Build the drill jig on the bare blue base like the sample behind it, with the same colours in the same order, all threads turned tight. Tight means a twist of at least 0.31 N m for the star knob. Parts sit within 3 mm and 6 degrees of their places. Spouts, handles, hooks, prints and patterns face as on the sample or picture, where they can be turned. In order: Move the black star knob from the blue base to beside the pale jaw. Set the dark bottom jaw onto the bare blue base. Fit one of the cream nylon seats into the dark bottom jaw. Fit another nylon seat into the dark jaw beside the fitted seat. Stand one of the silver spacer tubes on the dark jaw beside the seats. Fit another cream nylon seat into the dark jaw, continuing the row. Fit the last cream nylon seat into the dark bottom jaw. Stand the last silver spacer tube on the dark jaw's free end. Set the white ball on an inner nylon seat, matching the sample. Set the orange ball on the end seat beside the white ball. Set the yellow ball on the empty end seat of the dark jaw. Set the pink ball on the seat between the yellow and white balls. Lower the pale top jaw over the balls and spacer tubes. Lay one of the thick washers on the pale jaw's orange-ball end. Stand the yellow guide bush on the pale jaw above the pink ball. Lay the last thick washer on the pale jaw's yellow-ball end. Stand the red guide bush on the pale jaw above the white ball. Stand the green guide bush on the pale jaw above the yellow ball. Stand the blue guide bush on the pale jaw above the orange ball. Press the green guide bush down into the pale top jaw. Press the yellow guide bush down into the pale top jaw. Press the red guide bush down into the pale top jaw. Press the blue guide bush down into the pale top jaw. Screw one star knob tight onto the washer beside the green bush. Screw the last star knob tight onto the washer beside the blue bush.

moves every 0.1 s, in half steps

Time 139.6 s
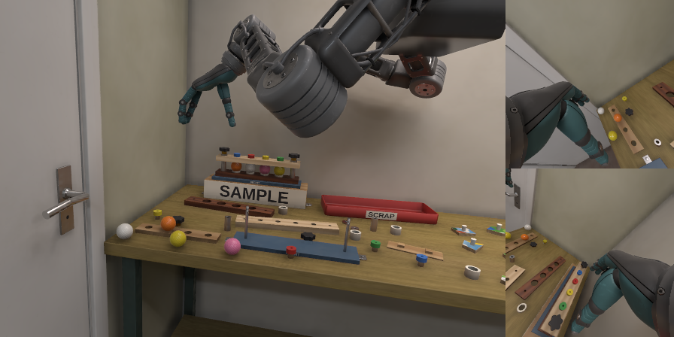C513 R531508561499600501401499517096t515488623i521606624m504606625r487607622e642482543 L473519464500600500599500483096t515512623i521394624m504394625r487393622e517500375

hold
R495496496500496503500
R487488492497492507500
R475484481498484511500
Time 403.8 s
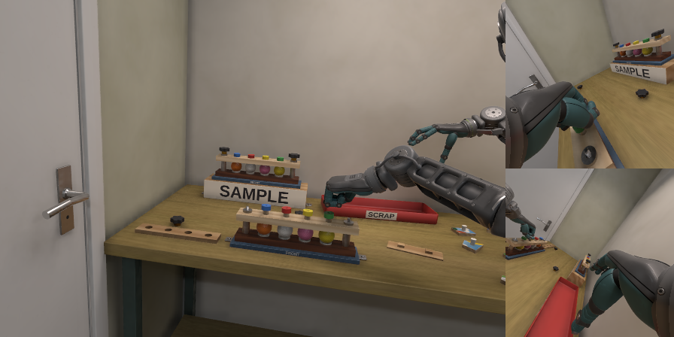C513 R648541538451587506414450511096t515488623i521606624m504606625r487607622e728540458 L555576465482594529592527470000t535435602i520458563m506460564r490462559e617539356

L508536494
L504524495
L500516497
L502518496
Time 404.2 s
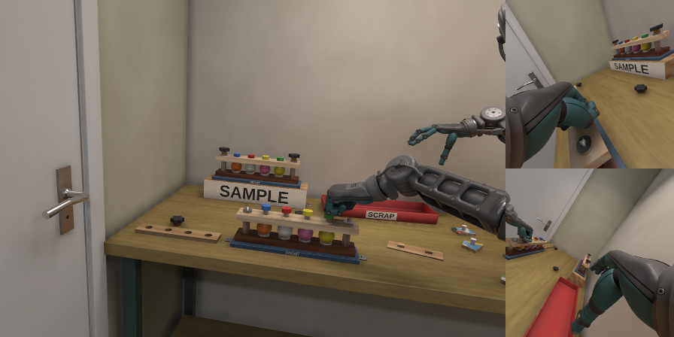C513 R648541538451587506414450511096t515488623i521606624m504606625r487607622e728540458 L556579464481594530591528470000t535435602i520458563m506460563r490462559e619538356

L504522495
L505526494
L505532494
L507536493
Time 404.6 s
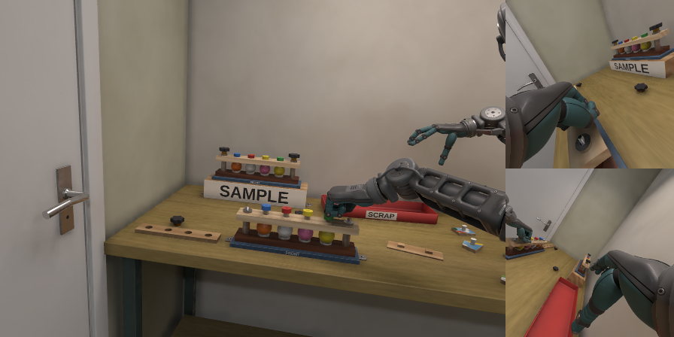C513 R648541538451587506414450511096t515488623i521606624m504606625r487607622e728540458 L555581464480593530591529470000t535435602i520458563m505459563r490462559e620538356

L509538491
L510542490
L510546490m500501502
L510546490
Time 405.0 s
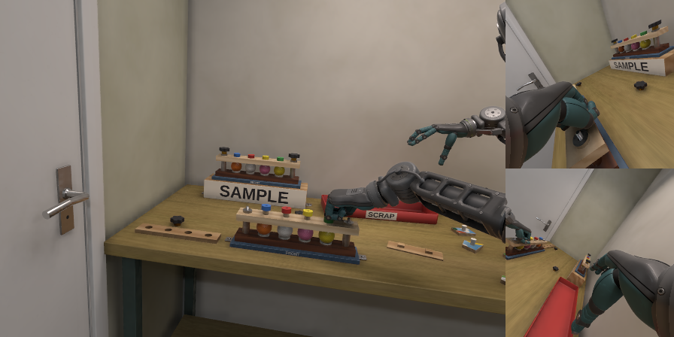C513 R648541538451587506414450511096t515488623i521606624m504606625r487607622e728540458 L556583464479593530591530470000t535435602i520458563m505460564r490462559e621538356

L507542490r501501499
hold
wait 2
L508532494
L506522498
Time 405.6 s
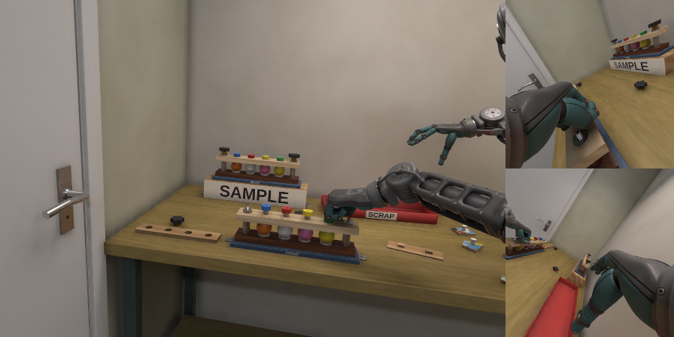C513 R648541538451587506414450511096t515488623i521606624m504606625r487607622e728540458 L556583464479593529591530470000t535435602i520458563m505460564r490463559e621538356

L504510502e487502502
L500496507r500500499
L491480509
L480466509504500495500
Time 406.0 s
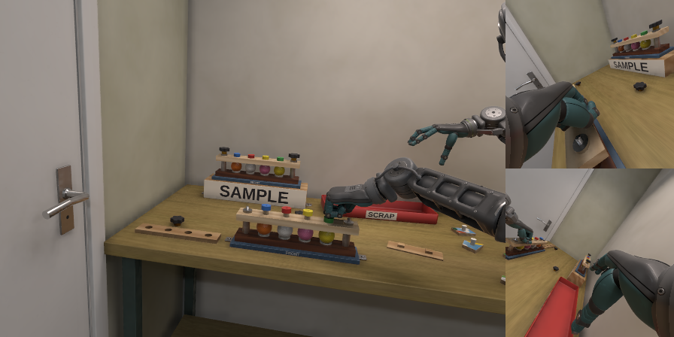C513 R649541538451587506414450511096t515488623i521606624m504606625r487607622e728540458 L555580465482594529591527470000t535435602i520458563m505460565r490463558e618539357

L454468511m500500499
L436482513502500496500
L439498514500500497500
L456508511500500497500
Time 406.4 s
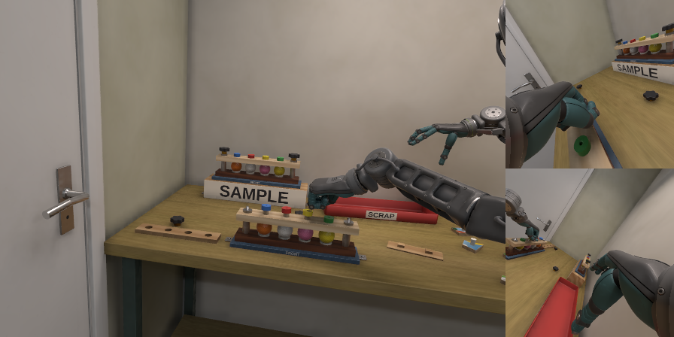C513 R648541538451587506414450511096t515488623i521606624m504606625r487607622e728540458 L544577468484594530592525470000t535435602i520458563m505460564r490463558e610541360

L480518502
L494520499
L504520495
L507522495r500500501
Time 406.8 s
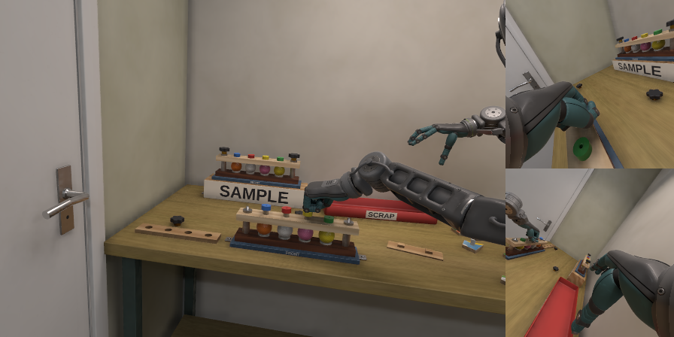C513 R648541538451587506414450511096t515488623i521606624m504606625r487607622e728540458 L542579468484594530592526470000t535435602i520458563m505460564r490463558e609541361

L507528495m500499500e502500496
L509534496r500499501e500500497
L510538493499500496500
L513542494
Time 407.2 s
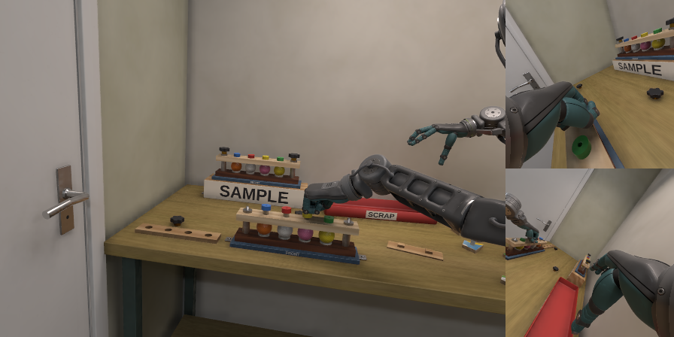C513 R648541538451587506414450511096t515488623i521606624m504606625r487607622e728540458 L542581467482594530592527470000t535435602i520458563m505459563r490462558e609541360

L513546491
L515550490m500501501
L513546491
hold
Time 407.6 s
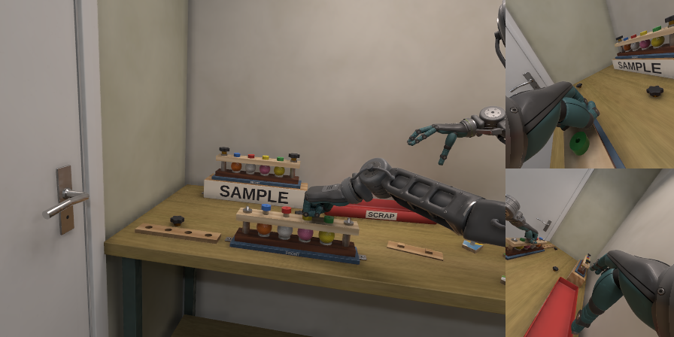C513 R648541538450587506414450511096t515488623i521606624m504606625r487607622e728540458 L542582467481594530591528470000t535435602i520458563m505459564r490462559e610541360

Lm500501500
Lr500501500
Lm501502500
L511536492
L509528496
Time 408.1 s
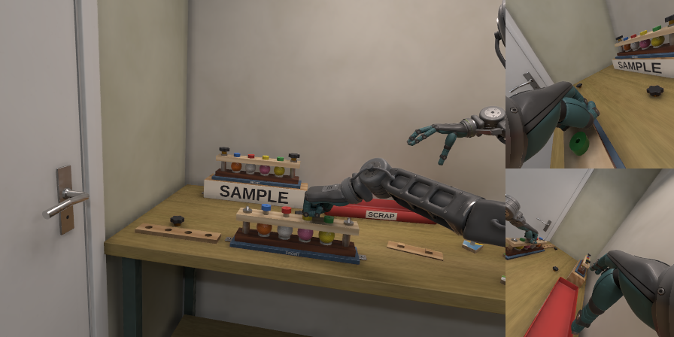C513 R648541538450587506414450511096t515488623i521606624m504606625r487607622e728540458 L542582467481594530591528470000t535435602i520458563m505460564r490463559e610541360

L507516500
L505506504
L500492507
L490476507m500500499r500499500
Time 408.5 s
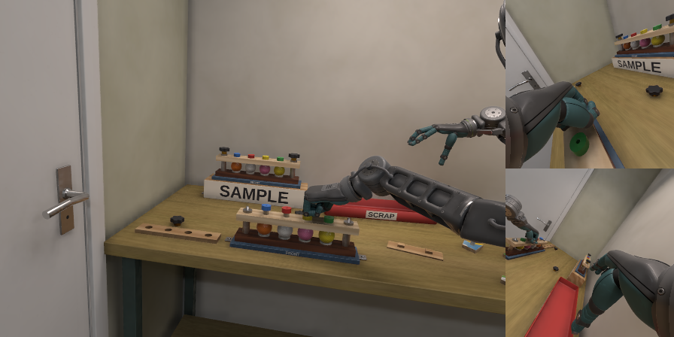C513 R648541537451587506414450511096t515488623i521606624m504606625r487607622e728540458 L543582468484594529592525470000t535435602i520458563m506461564r490463559e609542361

L469468508
L443476509m499499500
L436490511500498500500
L447504508e460500516
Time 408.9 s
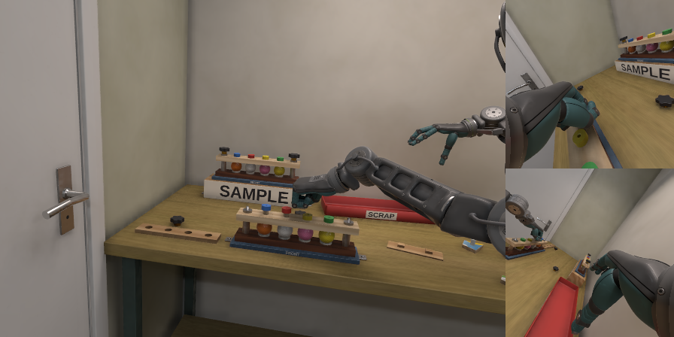C513 R648541538451587506414450511096t515488623i521606624m504606625r487607622e728540458 L533577470484594530592525471000t535435602i520458563m505460564r490462559e602542364

L469514505
L487518499
L499516498
L505516497
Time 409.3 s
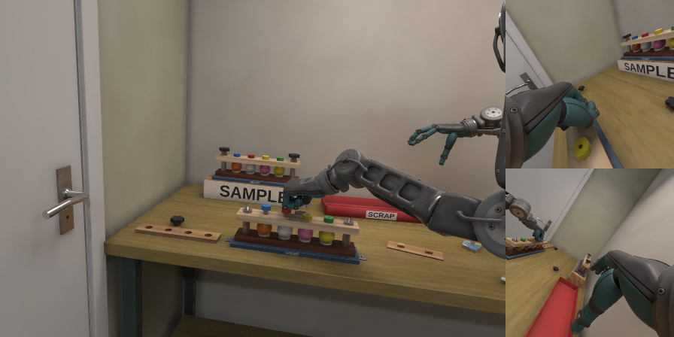C513 R648541538451587506414450511096t515488623i521606624m504606625r487607622e728540458 L529579470484594530592525471000t535435602i520458563m505460564r490462559e599542365

L507522495r500501500
L508528494
L508532494m501500500
L510536493
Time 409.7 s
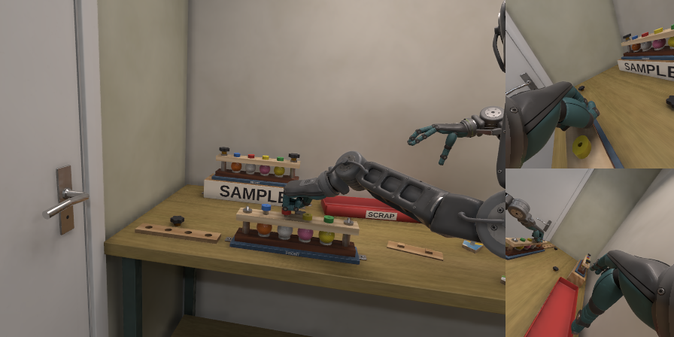C513 R648541538451587506414450511096t515488623i521606624m504606625r487607622e728540458 L529580470483594530592526471000t535435602i520458563m505460563r490463559e600542365

L511540492
L513544491m500500501
L513548491
L513548491
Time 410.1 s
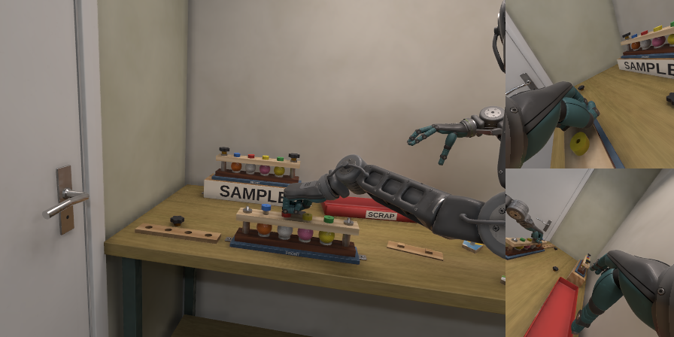C513 R648541538451587506414450511096t515488623i521606624m504606625r487607622e728540458 L529582470482594530592527471000t535435602i520458563m506460564r490463559e601542365

L513546491
hold
Lr501499500
hold
hold
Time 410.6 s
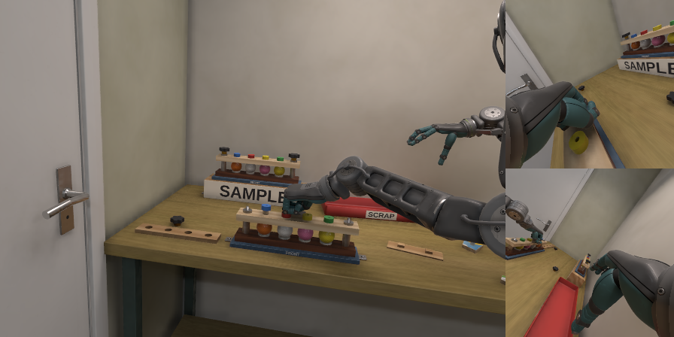C513 R648541538450587506414450511096t515488623i521606624m504606625r487607622e728540458 L529582470480594529591528471000t535435602i520458563m506460564r490462558e602542365

L510534493r501500500
L509524499
L507512503
L502500506
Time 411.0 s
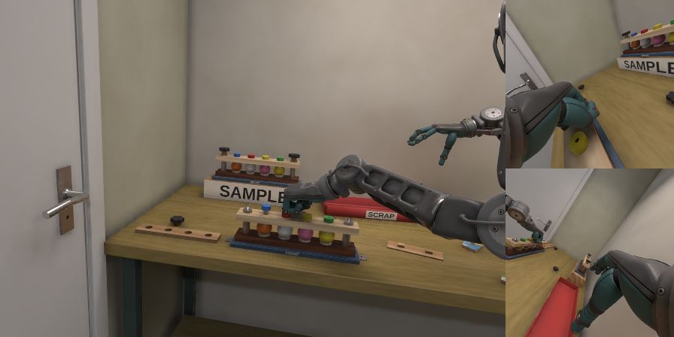C513 R648541538451587506414450511096t515488623i521606624m504606625r487607622e728540458 L529582470483594529592526471000t535435602i520458563m506460564r491462559e601543366

L495484506
L483468507
L455466510503502498500r499500500e455494505
L435480509e443492513
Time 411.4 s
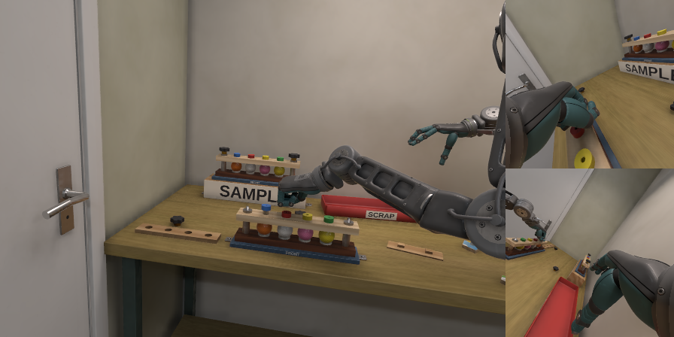C513 R649541538451587506414450511096t515488623i521606624m504606625r487607622e728540458 L526578471485594530592524471000t535435602i520458563m506460564r491462559e596542367

L435498509e450494516
L456510507
L482518503499500498500
L496518498
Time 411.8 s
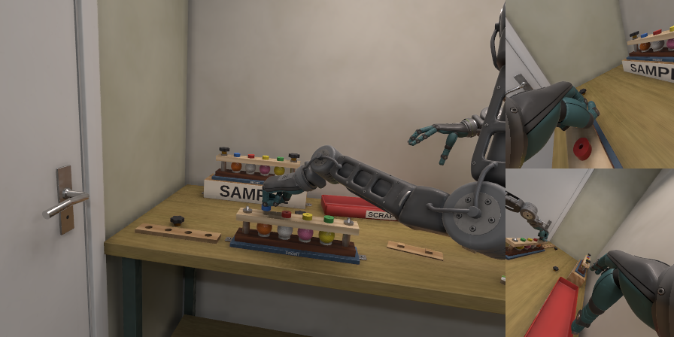C513 R648541538451587506414450511096t515488623i521606624m504606625r487607622e728540458 L516579473486594530593523470000t535435602i520458563m506460564r490462559e589541369

L503516498
L505520497
L508526497
L509532496
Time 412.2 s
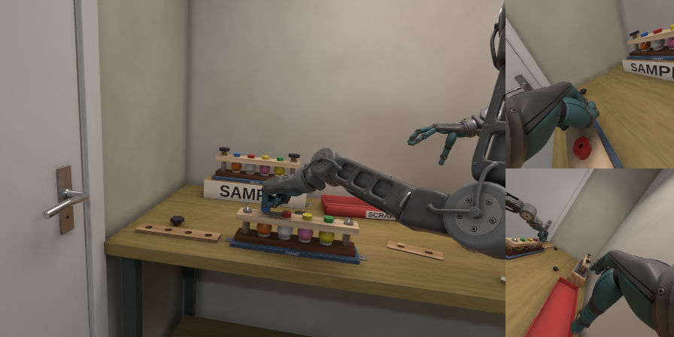C513 R648541538451587506414450511096t515488623i521606624m504606625r487607622e728540458 L516579472484594530592525470000t535435602i520458563m506460564r490462558e590542369

L511536495
L511540492
L513544491
L513550491r500501501
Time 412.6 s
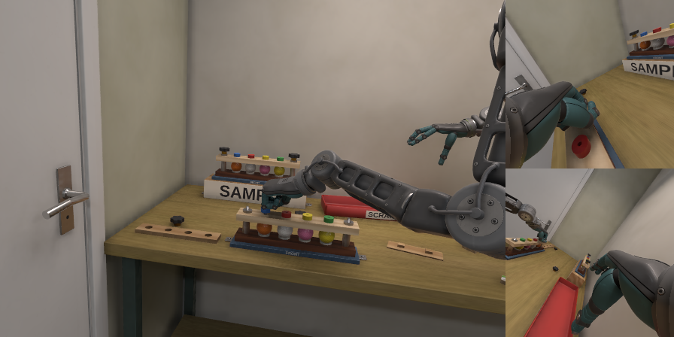C513 R648541538450587506414450511096t515488623i521606624m504606625r487607622e728540458 L516581472483594530592526470000t535435602i520458563m506460564r490462558e591542369

L515554490
L516554488
hold
L515548490
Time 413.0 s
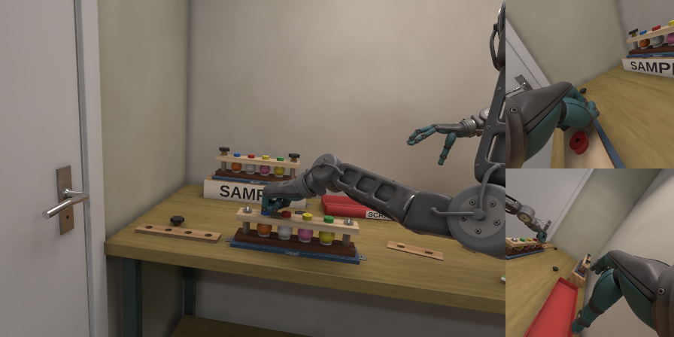C513 R648541538450587506414450511096t515488623i521606624m504606625r487607622e728540458 L516582472482594529591527470000t535435602i520458563m505460564r490463559e592542369

Lr501499500
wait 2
L513536494
L510526497
L508514504
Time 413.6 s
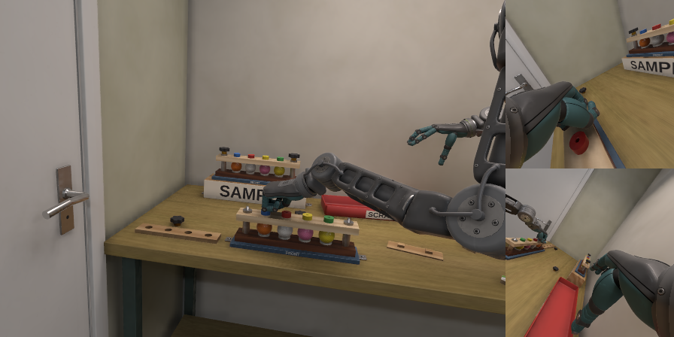C513 R648541538451587506414450511096t515488623i521606624m504606625r487607622e728540458 L516582472483594529592526470000t535435602i520458563m506460564r490462559e591542370

L505500507
L503482508m499500500
L504460509
L509436516e485494503
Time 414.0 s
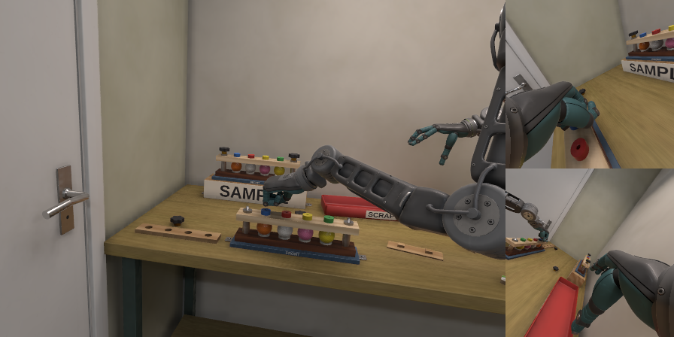C513 R649541538451587506414450511096t515488623i521606624m504606625r487607622e728541458 L517577474485594530593524470000t535435602i520458563m505460564r491462559e590542371

L517426527m501500500r499500500e484498516
L529436548e492506537
L538456564e502514555
L537482562e508512553
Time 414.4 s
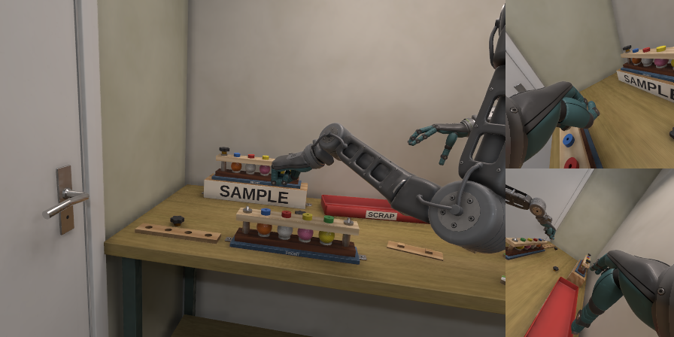C513 R648541538451587506414450511096t515488623i521606624m504606625r487607622e728540458 L522566482486594530593523470000t535435602i520458563m506460564r490462559e588543377

L528500546e509510540
L516506526e507504520
hold
hold
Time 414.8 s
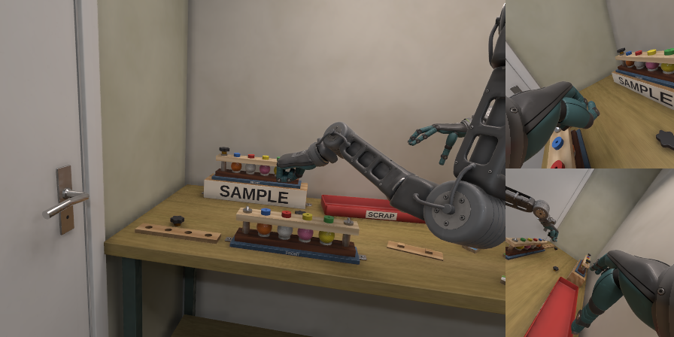C513 R649541538451587506414450511096t515488623i521606624m504606625r487607622e728540458 L526566489486594530593523470000t535435602i520458563m506460564r490462559e589544383

L499502498
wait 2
Li500501501
Lt499506506i500505512m500501504
Lt497524518i500500540m499500523r500500501
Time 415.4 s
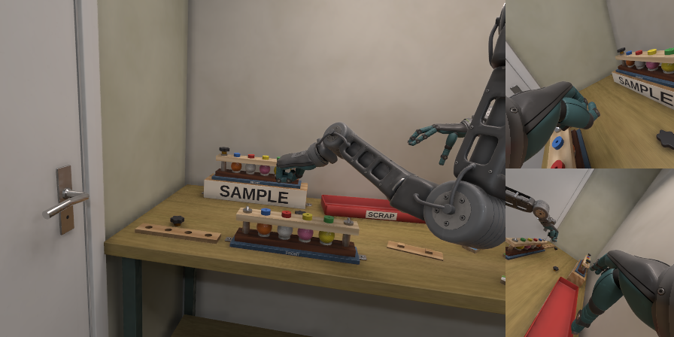C513 R648541538451587506414450511096t515488623i521606624m504606625r487607622e728540458 L525566488486594530593523470000t535436603i520460566m506460565r490462559e589544383

Lt493551524i502470559m499474552r500499504
Lt487561515i506432546m500441553r500499505
Lt486552503i503440520m501443533r500499505
Lt487530496i501465499m501464508r500498504
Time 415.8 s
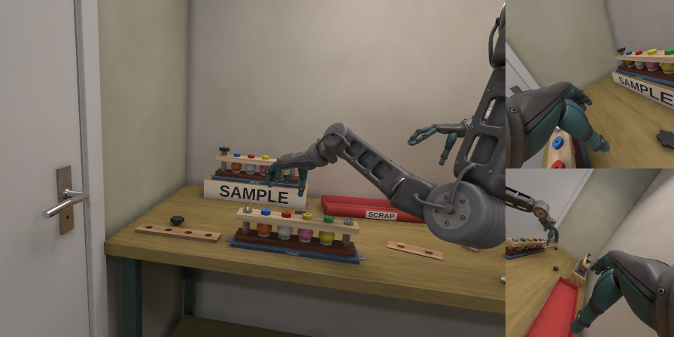C513 R648541538451587506414450511096t515488623i521606624m504606625r487607622e728540458 L525566488486594530593523470086t521505625i524401626m506407625r490461564e589544383

Li499489497m501482500
Li500496499
hold
Lt500499501i500501501m500501500
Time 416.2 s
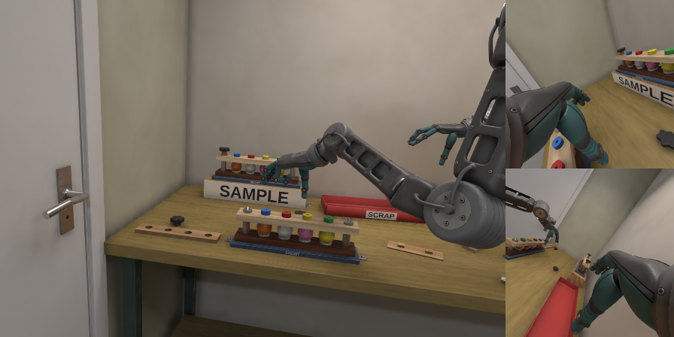C513 R648541538451587506414450511096t515488623i521606624m504606625r487607622e728540458 L525566488486594530593523470096t515512623i524394624m506394625r490459566e589544383

L505496507498504501500t500482501i500512501m500512500
L510490517496510501500t500483501i500512501m500513500
L520486535492518499500t500487500i500512500m500512500
L529490551487526499500t500488500i500511500m500512500
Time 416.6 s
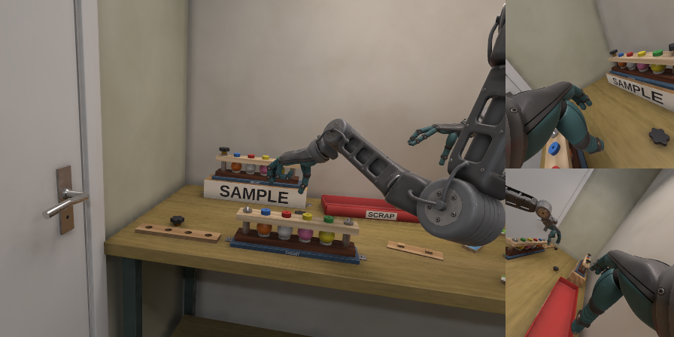C513 R648541538451587506414450511096t515488623i521606624m504606625r487607622e728540458 L528564493488596527590522462070t515494624i524409625m506409625r490459566e587544385

L536496565484532499500t500492500i500512500m500512500
L538504568482534498500t500496500i500501500m500503500
L540508570483534497500t500491500i500501500m500501500r500500499
L540514570483534497500t500497500i500505500m500504500r500501500
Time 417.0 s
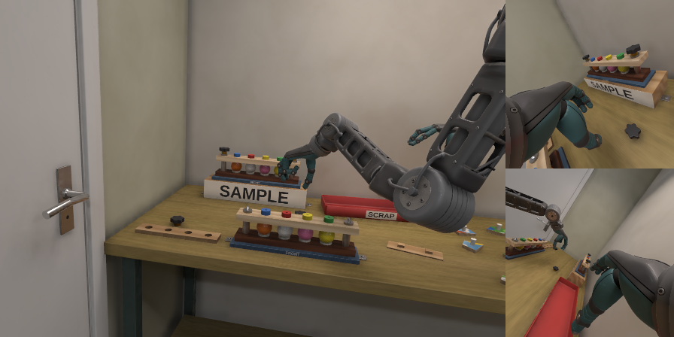C513 R648541538451587506414450511096t515488623i521606624m504606625r487607622e728540458 L536565506495598518578515440054t515484624i524415626m506416625r490459566e581542394

L537524567484534499500t500494500i500506500r500500499
L535536563483536500500t500502500i500504500r501500500
L529546551484534499500t500495500i500502500m500503500
L522552538486530498500t500503500i500501500m500501500r500500501
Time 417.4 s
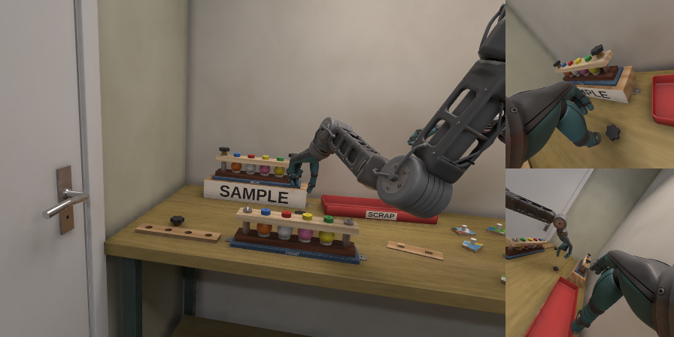C513 R648541538451587506414450511096t515488623i521606624m504606625r487607622e728540458 L543573518499600507562507422045t515482624i524421626m506422625r491460566e577539405

L513552522489524498500
L505548511489520498500
L501536504493514500500
L500528503497508500500
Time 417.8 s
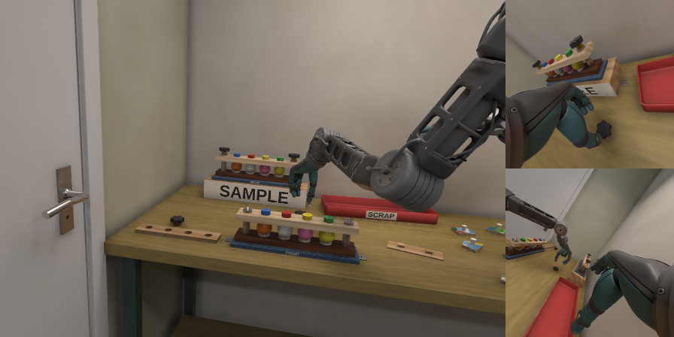C513 R648541538451587506414450511096t515488623i521606624m504606625r487607622e728540458 L544581520500600501552501415049t515485624i524421626m506422625r490460566e575537409

L502520499500504500500
L502514499
L500506500
hold
